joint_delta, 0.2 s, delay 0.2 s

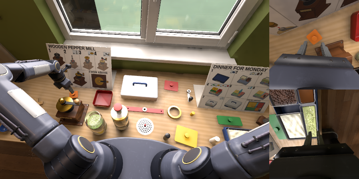R joints 42 27 -42 111 33 30 -13, 160 -559 102, 5 -1 -100, -100 2 -5, 16. L joints 47 47 20 82 -42 49 -33, 465 478 77, 0 0 -100, -44 -90 0, 48. Torso joints 577. Base. Head 5 57. Camera 42 6 798, 54 5 -84, 9 -100 0

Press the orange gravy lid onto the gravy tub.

R250473407615458437676532 L496505494501493493507500 B500500500 E501500
